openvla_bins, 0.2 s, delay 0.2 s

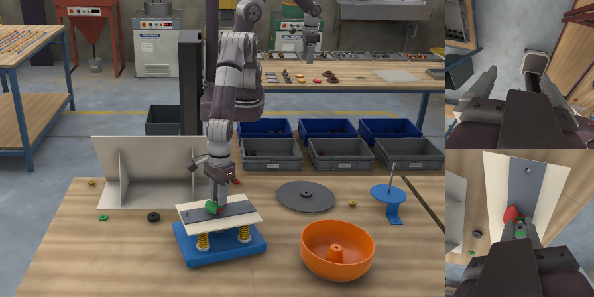R -11 150 1377, -1 90 44, 61 36 -71, 25. L 399 -425 2161, -2 89 45, 4 45 -89, 94. Base. Camera 914, 2 -89 -45

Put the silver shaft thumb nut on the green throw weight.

128 128 128 126 209 169 0 128 128 128 128 128 128 255 128 128 128
